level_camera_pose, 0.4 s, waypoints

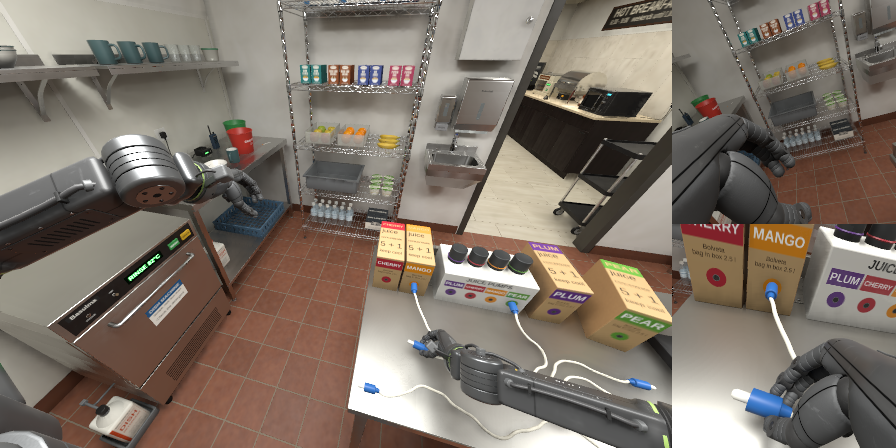R 236 629 277, -42 89 18, 55 9 83, 13, tips 12 27 104, 20 54 105, 5 52 104, -8 34 49, -18 34 45. L -170 252 399, 38 90 23, 9 21 -97, 32, tips 13 -17 104, 20 -62 105, 5 -62 105, -8 -34 55, -18 -33 50. Base. Camera 681, 0 60 80, 100 0 0
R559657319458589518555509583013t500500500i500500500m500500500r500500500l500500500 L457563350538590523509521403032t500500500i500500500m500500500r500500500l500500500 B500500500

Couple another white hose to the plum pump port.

R566654324448583522571527565000t502510497i499492498m500498499r500501499l500501498 L457563350538590522509521403032l501500500
